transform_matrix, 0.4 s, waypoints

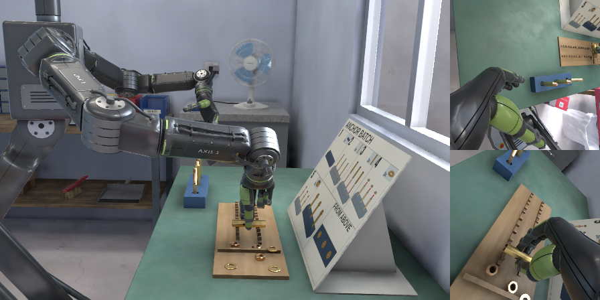R 472 -409 56, -1 0 -100, 26 97 -1, 11, tips 14 32 124, 24 58 126, 7 59 125, -10 42 56, -22 42 51. L 467 182 189, -65 -67 -36, -68 31 66, 96, tips 15 12 123, 21 -106 124, 4 -106 125, -13 -107 122, -28 -104 102. Base. Camera 186 -1312 441, 24 94 -23, 97 -24 2
right matrix: -0.966 0.259 -0.013 0.472 0.260 0.966 -0.002 -0.409 0.012 -0.006 -1.000 0.056; gripper: 0.011; thumb: 0.014 0.032 0.124; index: 0.024 0.058 0.126; middle: 0.007 0.059 0.125; ring: -0.010 0.042 0.056; little: -0.022 0.042 0.051
left matrix: 0.334 -0.683 -0.649 0.467 -0.676 0.307 -0.670 0.182 0.657 0.662 -0.359 0.189; gripper: 0.096; thumb: 0.015 0.012 0.123; index: 0.021 -0.106 0.124; middle: 0.004 -0.106 0.125; ring: -0.013 -0.107 0.122; little: -0.028 -0.104 0.102
base: 0.000 0.000 0.000

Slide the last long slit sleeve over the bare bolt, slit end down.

right matrix: -0.884 0.168 0.437 0.443 0.179 0.984 -0.016 -0.297 -0.432 0.064 -0.899 0.129; gripper: 0.000; thumb: 0.018 0.054 0.116; index: 0.022 0.046 0.121; middle: 0.005 0.050 0.120; ring: -0.010 0.043 0.056; little: -0.021 0.042 0.051
left matrix: 0.333 -0.683 -0.649 0.466 -0.675 0.308 -0.670 0.182 0.658 0.662 -0.359 0.189
